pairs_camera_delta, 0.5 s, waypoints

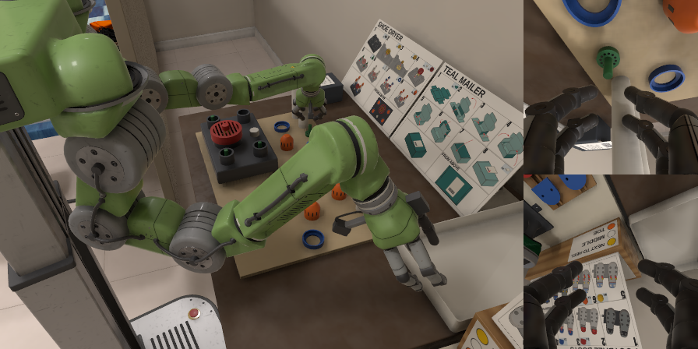R 258 136 629, 61 67 43, 18 -64 75, 60, tips 18 -38 147, 18 38 147, -18 38 147, -18 -38 147. L 166 -214 1384, 8 34 94, -99 -2 10, 28, tips 19 22 146, 18 -22 147, -18 -22 147, -18 22 146. Base. Camera 839, -6 -76 -65

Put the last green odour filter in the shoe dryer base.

R: position x=-1 y=+0 z=-1 rotation rx=+0.1 ry=+0.0 rz=+0.0 grip=+1 thumb thumb_x=+0 thumb_y=+0 thumb_z=+0 index index_x=+0 index_y=+0 index_z=+0 middle middle_x=+0 middle_y=+0 middle_z=+0 ring ring_x=+0 ring_y=+0 ring_z=+0 | L: position x=+6 y=+6 z=+8 rotation rx=+0.3 ry=+1.0 rz=-0.2 grip=-1 thumb thumb_x=+0 thumb_y=+0 thumb_z=+0 index index_x=+0 index_y=+0 index_z=-1 middle middle_x=+0 middle_y=+0 middle_z=+0 ring ring_x=+0 ring_y=+0 ring_z=+0
